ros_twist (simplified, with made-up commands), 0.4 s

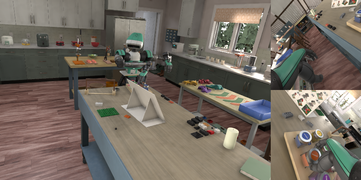R 539 -104 100, 0 0 -100, 48 -88 0, 52, tips 16 14 124, 24 81 125, 6 81 125, -10 43 56, -22 42 51. L 439 276 193, -1 0 -100, -100 0 1, 61, tips 15 -9 124, 24 -84 125, 6 -85 125, -10 -40 66, -22 -39 59. Base. Camera 2387 -1125 770, -84 42 -34, 42 90 8

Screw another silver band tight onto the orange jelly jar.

right_twist: {linear: {x: 0.000, y: -0.001, z: 0.000}, angular: {x: -0.01, y: 0.01, z: 0.60}}
right_gripper: {position: 0.059}
right_thumb: {thumb_x: 0.000, thumb_y: -0.015, thumb_z: 0.000}
right_index: {index_x: 0.001, index_y: 0.012, index_z: 0.000}
right_middle: {middle_x: 0.000, middle_y: 0.011, middle_z: 0.000}
right_ring: {ring_x: 0.000, ring_y: 0.000, ring_z: 0.000}
right_little: {little_x: 0.000, little_y: 0.000, little_z: 0.000}
left_twist: {linear: {x: 0.000, y: 0.000, z: 0.000}, angular: {x: 0.00, y: 0.00, z: 0.00}}
left_gripper: {position: 0.061}
left_thumb: {thumb_x: 0.000, thumb_y: 0.000, thumb_z: 0.000}
left_index: {index_x: 0.000, index_y: 0.000, index_z: 0.000}
left_middle: {middle_x: 0.000, middle_y: 0.000, middle_z: 0.000}
left_ring: {ring_x: 0.000, ring_y: 0.000, ring_z: 0.000}
left_little: {little_x: 0.000, little_y: 0.000, little_z: 0.000}
cmd_vel: {linear: {x: 0.000, y: 0.000}, angular: {z: 0.000}}
